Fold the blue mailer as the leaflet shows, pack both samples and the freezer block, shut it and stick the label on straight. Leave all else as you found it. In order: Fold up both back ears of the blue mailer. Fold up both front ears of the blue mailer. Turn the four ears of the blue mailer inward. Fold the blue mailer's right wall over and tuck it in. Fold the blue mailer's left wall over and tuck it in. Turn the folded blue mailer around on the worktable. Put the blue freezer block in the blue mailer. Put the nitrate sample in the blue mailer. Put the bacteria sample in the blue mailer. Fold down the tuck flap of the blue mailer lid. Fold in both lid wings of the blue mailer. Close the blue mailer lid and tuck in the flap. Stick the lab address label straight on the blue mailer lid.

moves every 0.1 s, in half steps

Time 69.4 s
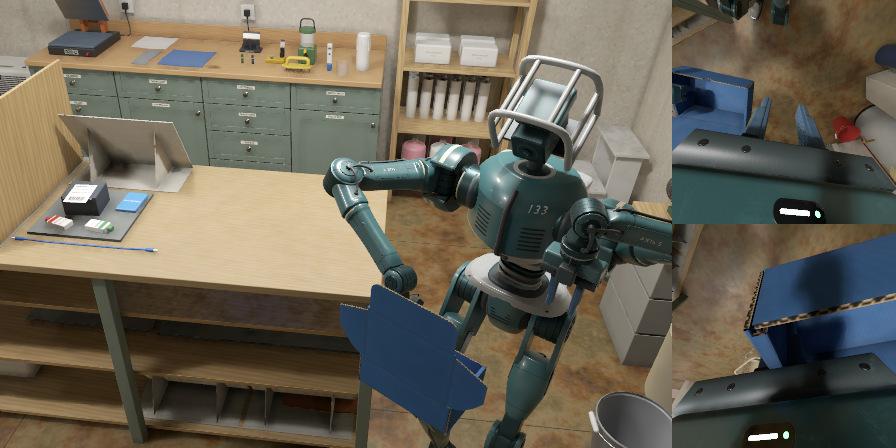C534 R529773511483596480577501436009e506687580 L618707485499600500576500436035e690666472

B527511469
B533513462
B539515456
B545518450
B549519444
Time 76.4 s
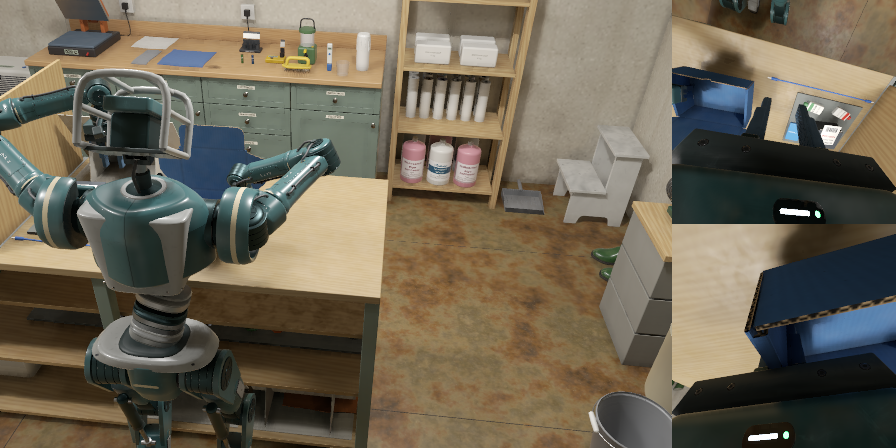C534 R435773653503597526401501510009e492687609 L346707625500600500401500510035e279666595

R501548502
R502590503
R502580503500500503500
R501546502
R500520500
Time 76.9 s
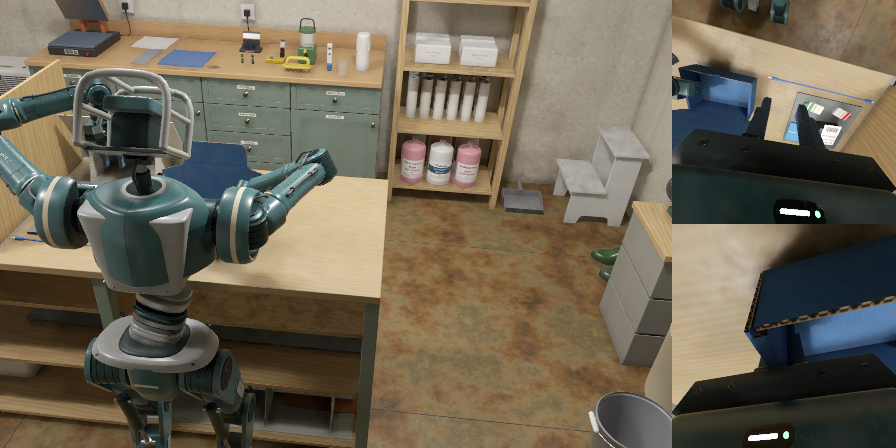C534 R435789654503597525401500510009e490697611 L346707625500600500401500510035e279666595

hold
R500502500
hold
R500502500502500499515 L498504507500500500540
R500500500 L488528543503500500540
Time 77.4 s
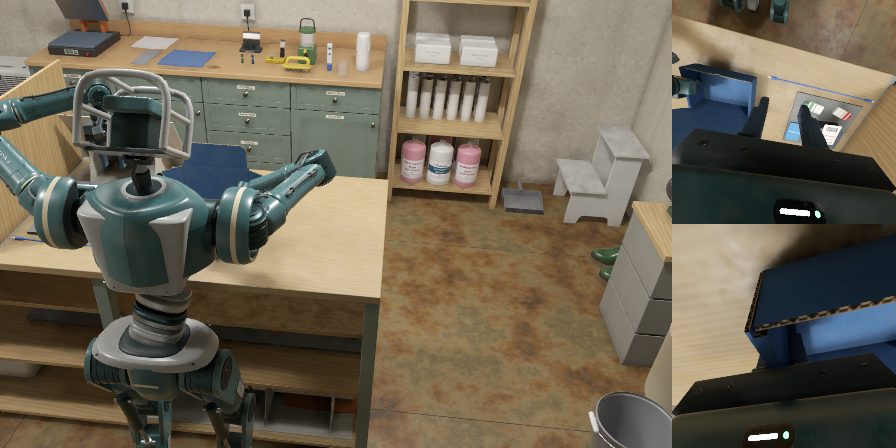C534 R435789654503597525400500510017e490697611 L346708627500600501401500511046e279666595

R500498500 L478552579507500499540
R501498502 L473564595507502499540
R501488502501502502506 L470564598507502499540e502526522
R500446500 L470564598507502499537e505524522
R500402500500500500500 L472564596509502498500e510522525
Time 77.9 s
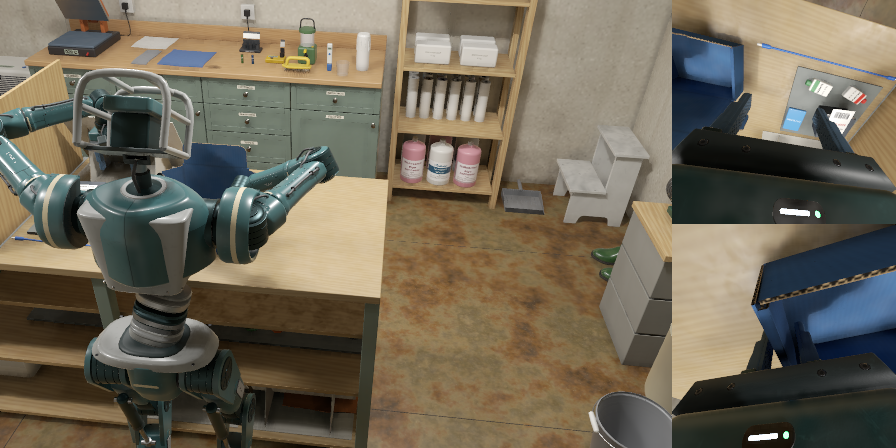C534 R435781654503597526401500511030e491694610 L338726653501600506401500512091e280673601

R502384499 L472566596510502500500
R508388497498498501505 L473564598510502500500
R537414491495498517500 L473564598509500498500
R569442484489496532500e595498414 L473564598509500498500
R585454478487494541500e600516398 L475562597510502500500e531524539
